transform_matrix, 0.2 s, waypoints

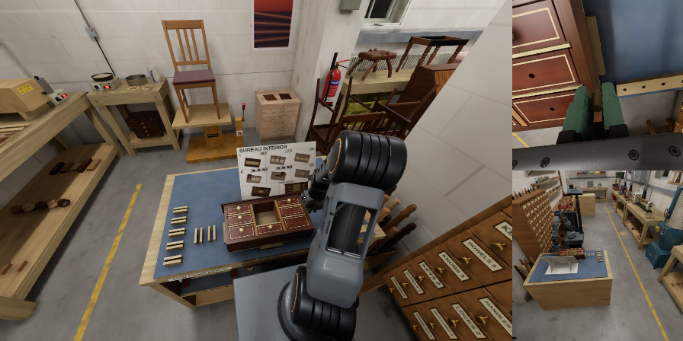R 392 -174 907, -1 0 -100, -2 -100 0, 15. Base. Head -11 44. Camera 20 151 1562, 70 -14 -70, -19 -98 0
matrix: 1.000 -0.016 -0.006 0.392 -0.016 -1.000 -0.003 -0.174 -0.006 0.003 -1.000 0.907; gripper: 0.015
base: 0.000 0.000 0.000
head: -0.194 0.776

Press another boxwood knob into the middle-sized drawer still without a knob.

matrix: 1.000 -0.017 -0.005 0.418 -0.017 -1.000 0.003 -0.104 -0.005 -0.003 -1.000 0.903; gripper: 0.000
base: 0.000 0.000 -0.001
head: -0.196 0.776
